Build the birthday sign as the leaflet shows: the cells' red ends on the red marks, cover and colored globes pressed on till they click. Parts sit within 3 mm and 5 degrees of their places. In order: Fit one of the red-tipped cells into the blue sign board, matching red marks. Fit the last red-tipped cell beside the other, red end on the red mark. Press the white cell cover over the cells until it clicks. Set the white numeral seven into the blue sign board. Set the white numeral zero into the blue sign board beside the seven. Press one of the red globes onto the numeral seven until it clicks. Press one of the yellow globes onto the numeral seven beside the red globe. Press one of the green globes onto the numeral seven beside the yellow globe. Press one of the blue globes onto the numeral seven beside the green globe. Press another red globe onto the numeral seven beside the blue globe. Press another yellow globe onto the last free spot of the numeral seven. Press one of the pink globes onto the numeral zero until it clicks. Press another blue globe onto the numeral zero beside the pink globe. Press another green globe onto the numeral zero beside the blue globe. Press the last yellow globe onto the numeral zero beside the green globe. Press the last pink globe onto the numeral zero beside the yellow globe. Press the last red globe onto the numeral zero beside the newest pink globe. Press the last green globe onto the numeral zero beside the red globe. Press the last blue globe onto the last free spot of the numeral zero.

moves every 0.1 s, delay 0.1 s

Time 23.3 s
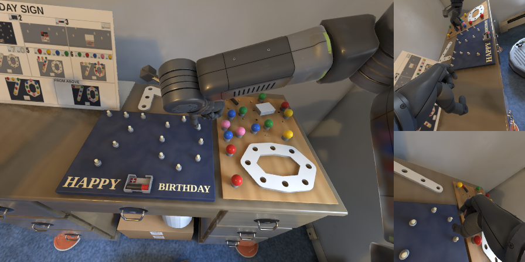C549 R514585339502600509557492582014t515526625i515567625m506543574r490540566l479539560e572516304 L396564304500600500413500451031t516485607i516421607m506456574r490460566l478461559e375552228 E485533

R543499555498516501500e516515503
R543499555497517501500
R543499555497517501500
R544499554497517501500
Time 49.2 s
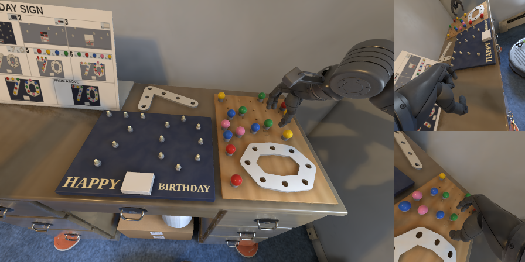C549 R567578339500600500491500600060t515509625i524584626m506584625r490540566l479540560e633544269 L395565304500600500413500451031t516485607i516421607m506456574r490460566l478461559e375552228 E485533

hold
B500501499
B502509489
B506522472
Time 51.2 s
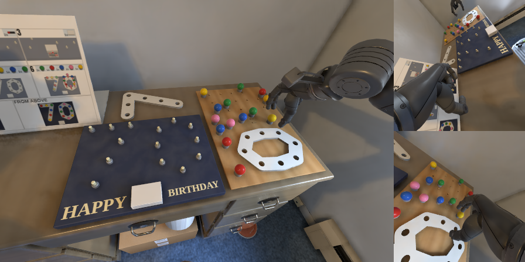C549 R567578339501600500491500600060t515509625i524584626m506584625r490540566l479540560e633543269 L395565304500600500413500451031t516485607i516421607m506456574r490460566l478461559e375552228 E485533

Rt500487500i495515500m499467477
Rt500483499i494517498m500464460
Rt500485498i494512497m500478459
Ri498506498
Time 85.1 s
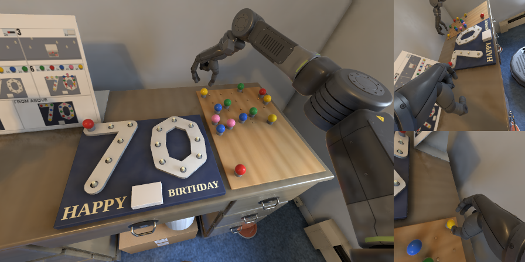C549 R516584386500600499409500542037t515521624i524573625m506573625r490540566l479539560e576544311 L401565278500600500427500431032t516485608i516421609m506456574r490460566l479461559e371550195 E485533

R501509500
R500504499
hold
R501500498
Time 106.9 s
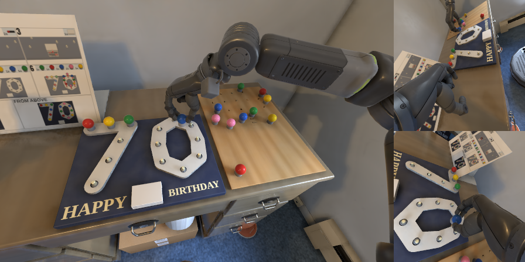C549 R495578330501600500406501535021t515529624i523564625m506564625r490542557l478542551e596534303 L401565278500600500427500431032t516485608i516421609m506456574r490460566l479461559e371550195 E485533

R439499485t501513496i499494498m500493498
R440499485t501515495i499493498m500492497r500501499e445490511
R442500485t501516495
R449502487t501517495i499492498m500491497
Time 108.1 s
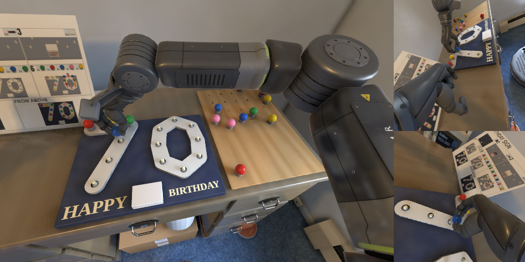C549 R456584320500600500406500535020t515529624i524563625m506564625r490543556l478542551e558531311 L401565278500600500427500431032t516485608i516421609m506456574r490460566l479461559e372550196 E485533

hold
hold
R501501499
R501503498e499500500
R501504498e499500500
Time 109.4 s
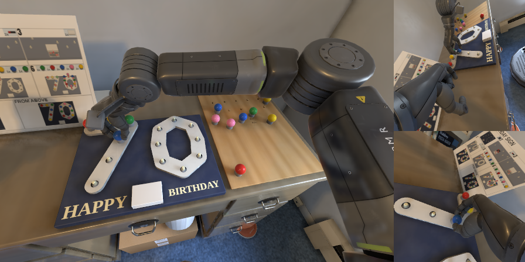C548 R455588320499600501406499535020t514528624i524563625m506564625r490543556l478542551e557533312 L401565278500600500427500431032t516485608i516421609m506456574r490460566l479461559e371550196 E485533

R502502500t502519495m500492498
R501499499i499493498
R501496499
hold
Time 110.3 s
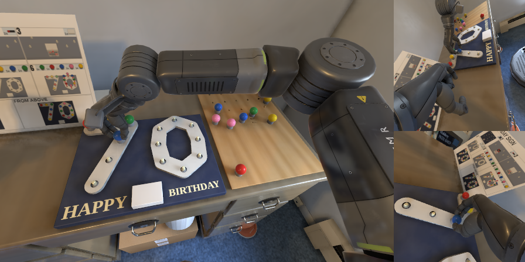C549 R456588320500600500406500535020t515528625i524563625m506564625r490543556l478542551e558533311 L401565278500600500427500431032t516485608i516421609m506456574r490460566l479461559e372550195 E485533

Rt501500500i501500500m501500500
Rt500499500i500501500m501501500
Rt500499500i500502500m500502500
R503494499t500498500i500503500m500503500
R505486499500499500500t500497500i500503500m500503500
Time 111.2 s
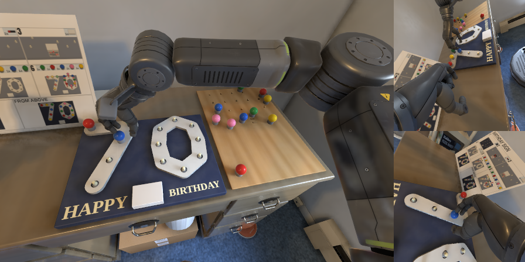C549 R464580318500600501404500529036t515521625i524571625m506573626r490542559l478541553e564530311 L401565278500600500427500431032t516485608i516421609m506456574r490460566l479461559e372550196 E485533

R565498486499486500500r500499505l500500503e563512489
R567499485499485500500r500500504l500500502e563515484
R568500484499486499500e561516479
R567501484499486499500l501500501e559517474
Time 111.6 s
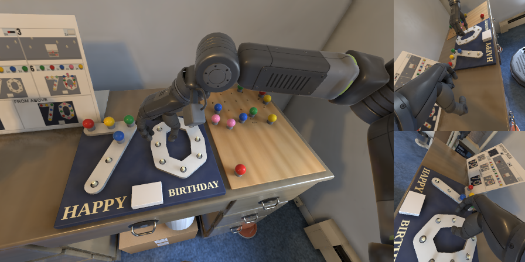C549 R489579313499600501401499511037t515520625i524572625m506573626r490540565l478540558e589533306 L401565278500600500427500431032t516485608i516421609m506456574r490460566l479461559e371550195 E485533

R566500485499486499500r500500501l501500501e554516470
R567500485499485499500e553517465
R567500485500486500500e549515460
R567500485500486500500
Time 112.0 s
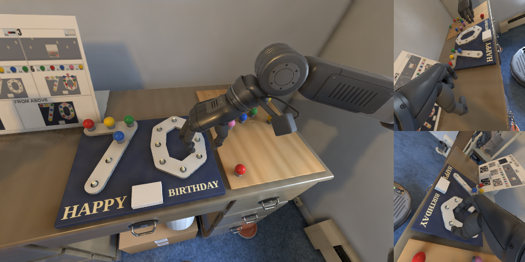C548 R516580308500600500400500491037t515520625i524572625m506573626r490540566l479540559e612540295 L401565278500600500427500431032t516485608i516421609m506456574r490460566l479461559e371550195 E485533

R559505486499487499500
R546513489499490499500
R529518493499494499500
R514518496499497499500
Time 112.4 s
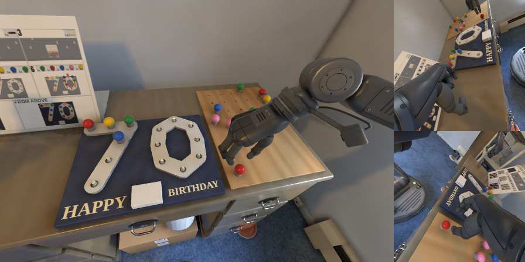C548 R537583303499600501403499476037t515520625i524572625m506573626r490540566l479540559e627546279 L401565279500600500427500431032t516485608i516421609m506456574r490460566l479461559e371550196 E485533

R504513498
R501507500
R500503500
hold
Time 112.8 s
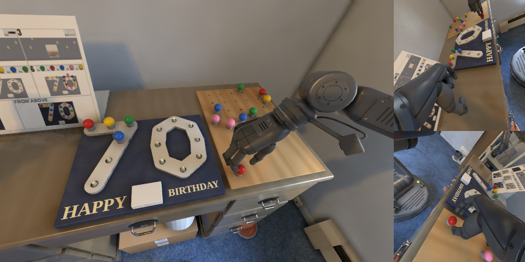C548 R539588303500600500403500475037t515520625i524572625m506573626r490540566l479540559e629548276 L401565279500600500427500431032t516485608i516421609m506456574r490460566l479461559e371550196 E485533

Ri500501501
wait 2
R500506499t500506500i499494500m500495500
R500512499i500492500
R501514499t500506500i500492500m500494500
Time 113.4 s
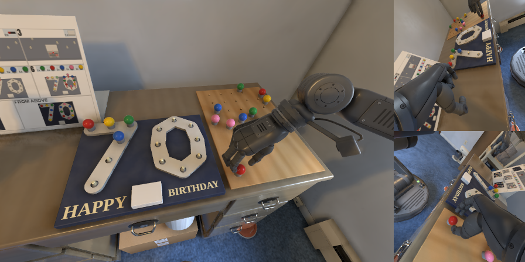C548 R539590303500600500403500475032t515523625i524570626m506570626r490540566l479540559e629548276 L401565279500600500427500431032t516485608i516421609m506456574r490460566l479461559e371550196 E485533

R501512499t500505500i500492500m500494500
Rt500505500i500492500m500494500
Rt500501500i500497499m500494500
Rt500503499i499495498m500499499
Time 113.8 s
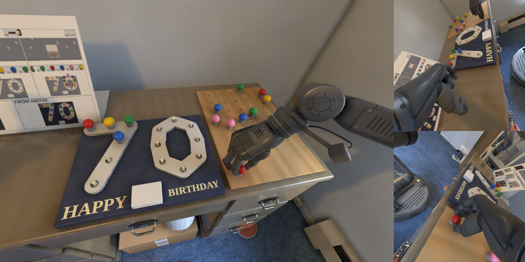C548 R539593303500600500403500475021t515527625i525563627m506564626r490540566l479540559e629549276 L401565279500600500427500431032t516485608i516421609m506456574r490460566l479461559e371550196 E485533

Rt501510497i499493498m500497498r500500499
Rt502517495i498491497m500495497r500500497l500500497
R501501499t502520494i498488497m500493497
Ri498488496r500500497
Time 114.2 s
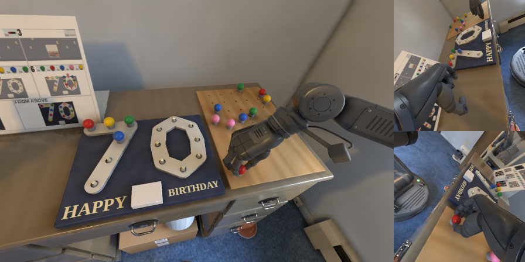C548 R539594303500600500403500475020t514528624i524562626m506563625r490540564l479540557e629549276 L401565279500600500427500431032t516485608i516421609m506456574r490460566l479461559e371550196 E485533

R500499499r500500497l501501498
R500492500l501501498
R499481500t503519495r500500497l501501498
R490468500t504519495l500500498
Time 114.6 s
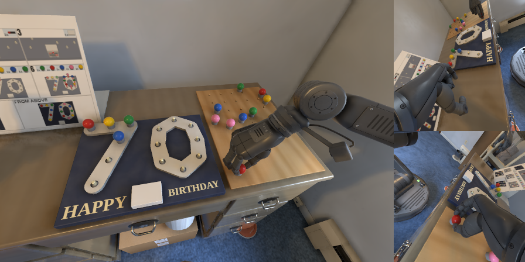C548 R539592303500600500403500475019t514528624i525561626m507563625r490540561l479541555e629549276 L401565279500600500427500431032t516485608i516421609m506456574r490460566l479461559e371550196 E485533

R477461500m499493497r500501497l500500498e485484521
R458469500e472481535
R443483501r500501498l500501498e460483544
R434494502e450486547
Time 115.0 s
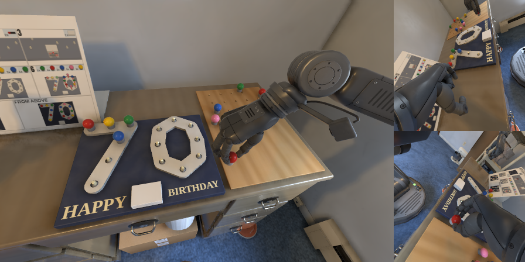C548 R526579303500600500403500475019t514528624i525562626m506562625r490541558l479541552e623544284 L401565278500600500427500431032t516485608i516421609m506456574r490460566l479461559e371550196 E485533

R432497502e446486543
R431499501m500494498r499501499e441488539
R431500501e438491534
R431499502e435492528
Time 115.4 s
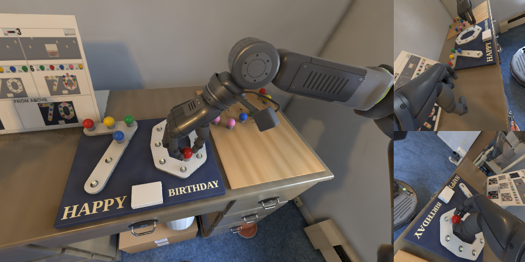C549 R499578303501600499403501474019t514528624i525562626m506562625r490542556l478542551e601538301 L401565278500600500427500431032t516485608i516421609m506456574r490460566l479461559e371550196 E485533

R432499502t504519494i497488496r500502499e436491521
R432499502e433494516
R434500502e435495510
R440503502
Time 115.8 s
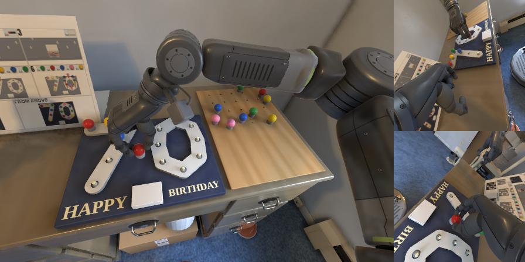C549 R471578304501600499403501474019t515528624i524562626m506562625r490543556l478542551e575534311 L401565278500600500427500431032t516485608i516421609m506456574r490460566l479461559e371550196 E485533

R450505502
R469510501
R487512501
R498509501
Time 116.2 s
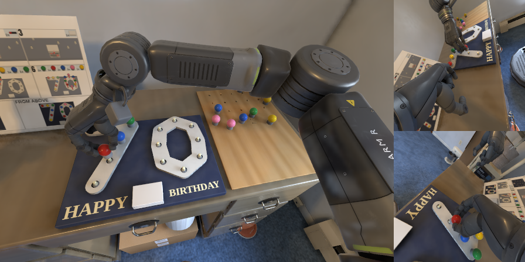C548 R454582304501600499403501475019t515528624i524562626m506562625r490543556l478542551e555535312 L401565278500600500427500431032t516485608i516421609m506456574r490460566l479461559e372550196 E485533

R500504500
hold
R501500500
hold
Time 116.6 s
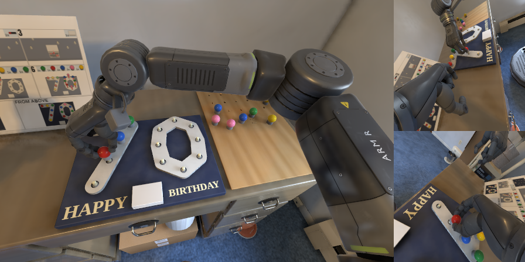C548 R453584305500600500403500475019t515528624i524562626m506562625r490543556l478542551e554537312 L401565278500600500427500431032t516485608i516421609m506456574r490460566l479461559e371550196 E485533

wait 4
R501499499
R501501498
R501503498
R501504499
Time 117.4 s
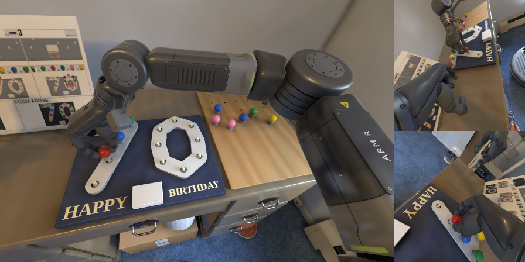C548 R453584305500600500403500475019t515528624i524562626m506562625r490543556l478542551e554537312 L401565278500600500427500431032t516485608i516421609m506456574r490460566l479461559e372550196 E485533

R501505499
R501507499
R501510499e499504501
R501511499e499504501
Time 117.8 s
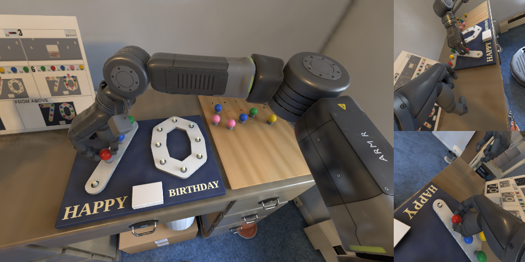C548 R453587304500600500403500475019t515528624i524562626m506562625r490543556l478542551e554539312 L401565278500600500427500431032t516485608i516421609m506456574r490460566l479461559e372550196 E485533

R501510499e499505501
R502511500e499504500
R502507500e499503500
R501502499t502519495m500494498
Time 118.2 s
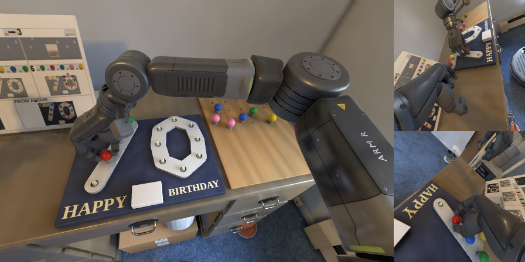C548 R453588305499600500403499475019t515527624i524561626m506562624r490543556l478542551e554539313 L401565279500600500427500431032t516485608i516421609m506456574r490460566l479461559e371550196 E485533

R501498499
R501496499
R502496499
Rt502516496i498490497m499495498
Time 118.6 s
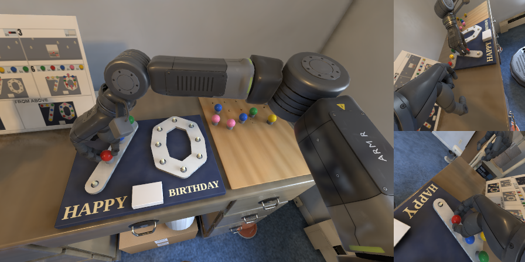C548 R453588304500600500403500475019t514528624i524561626m506562625r490543556l478542551e554538312 L401565279500600500427500431032t516485608i516421609m506456574r490460566l479461559e371550196 E485533

Rt502514496i498491497
Rt502516496i498490497
Rt502517495i498489496m500493497
Rt501509498i499494499m500497499
R501498499t500499500i500499500m501500500
Rt500499500i500501500m500501500
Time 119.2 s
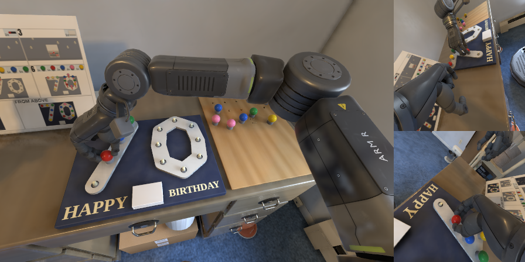C548 R453588304500600500403500475019t514528625i524562627m506562625r490543556l478542551e554538312 L401565278500600500427500431032t516485608i516421609m506456574r490460566l479461559e372550195 E485533

R501498499t500498500i500502500m500502500
Rt500498500i500502500m499502500
R501498500t500497500i500503500m500503500
R502494500t501493500i499510499m500508500r500498504l500499503
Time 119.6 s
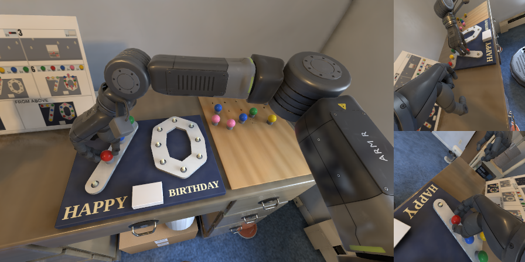C548 R453587304500600500403500475024t514525625i525564627m505565625r490543556l478542551e554538312 L401565278500600500427500431032t516485608i516421609m506456574r490460566l479461559e372550196 E485533

R504487501t501495500r500499503
R514482504t501498500i499506499r500498507l501498506
R528481510m501502500r500499504
R543485516r500500504l500500503e539496499
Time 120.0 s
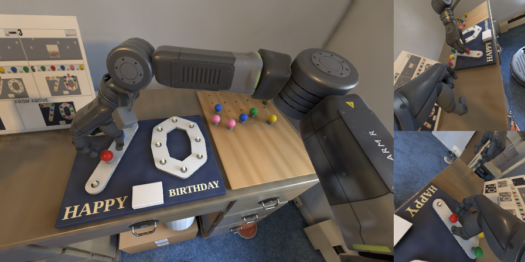C548 R457582306500600500403500475037t515520625i523573625m506572625r490541561l479540556e556537312 L401565278500600500427500431032t516485608i516421609m506456574r490460566l479461559e372550196 E485533

R554492520r500500502l500500502
R559497522i500499500r500500502l500500502
R561499523e551510492
R562499523r500499501e548509489
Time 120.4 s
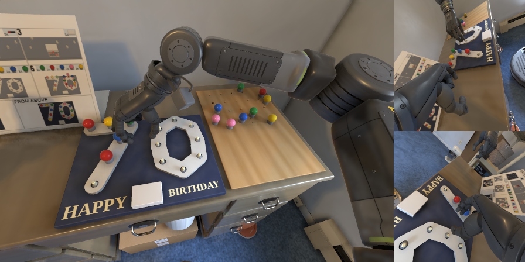C549 R477579314500600500403500475037t515521625i523573625m507573625r490541565l478539559e574537311 L401565278500600500427500431032t516485608i516421609m506456574r490460566l479461559e371550196 E485533

R562499523r500499501e546509486
R561499523e543509484
R561499523e539508483
R561500524e537508481
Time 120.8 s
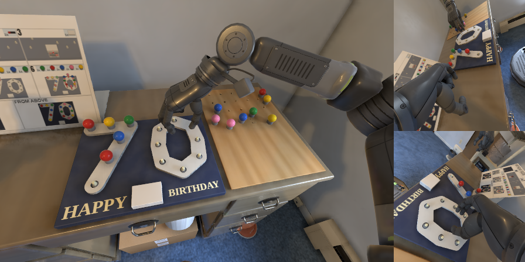C549 R502579324500600500403500475037t515521625i523572625m507573625r490540566l478539559e594541306 L401565278500600500427500431032t516485608i516421609m506456574r490460566l479461559e371550195 E485533

R561499524e531507482
R561499523e528506482
R561499523e524505483
R561499523e520504485
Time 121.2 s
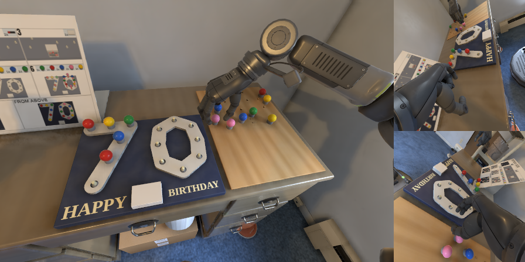C549 R526579334499600500403499475037t515521625i523572625m507573625r490540566l478539559e608544298 L401565278500600500427500431032t516485608i516421609m506456574r490460566l479461559e371550195 E485533

R561499523e516503487
R561500523e512503490
R561499524e509502491
R560500523e505501495
